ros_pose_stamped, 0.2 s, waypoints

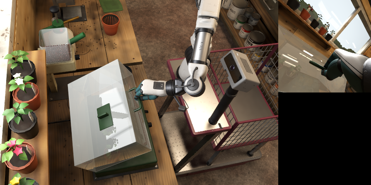R 671 188 1183, 46 -22 -86, 83 -24 50, 0, tips 15 44 122, 17 51 124, 6 44 63, -10 42 56. Camera 847 736 2080, -17 -53 -83, -98 21 7
pose: {position: {x: 0.6713, y: 0.1880, z: 1.1831}, orientation: {x: 0.778, y: 0.571, z: 0.122, w: 0.233}}
gripper: {position: 0.0000}
thumb: {thumb_x: 0.0154, thumb_y: 0.0442, thumb_z: 0.1225}
index: {index_x: 0.0172, index_y: 0.0512, index_z: 0.1242}
middle: {middle_x: 0.0064, middle_y: 0.0444, middle_z: 0.0632}
ring: {ring_x: -0.0102, ring_y: 0.0423, ring_z: 0.0559}

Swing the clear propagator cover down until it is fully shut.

pose: {position: {x: 0.6367, y: 0.1868, z: 1.1504}, orientation: {x: 0.790, y: 0.546, z: 0.117, w: 0.253}}
thumb: {thumb_x: 0.0214, thumb_y: 0.0796, thumb_z: 0.0995}
index: {index_x: 0.0251, index_y: 0.0155, index_z: 0.0993}
middle: {middle_x: 0.0063, middle_y: 0.0448, middle_z: 0.0630}
ring: {ring_x: -0.0102, ring_y: 0.0431, ring_z: 0.0557}
